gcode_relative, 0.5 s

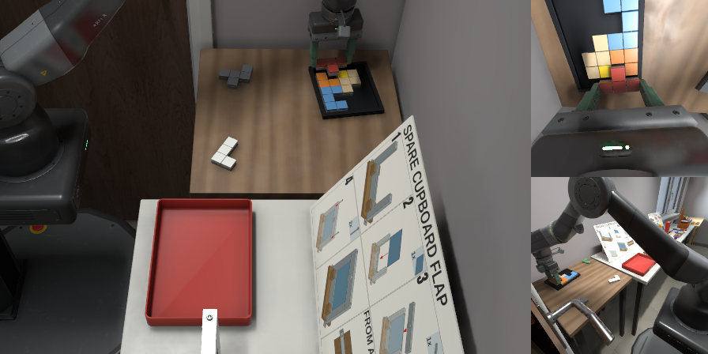R 710 251 49, 0 0 -100, -99 -13 0, 70. Base. Camera 503 -879 1033, 4 63 -78, 100 -3 2

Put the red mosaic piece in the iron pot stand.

G91 G1 X-0.4 Y0.1 Z-9.1 A0.0 B0.0 C0.0 S60.4
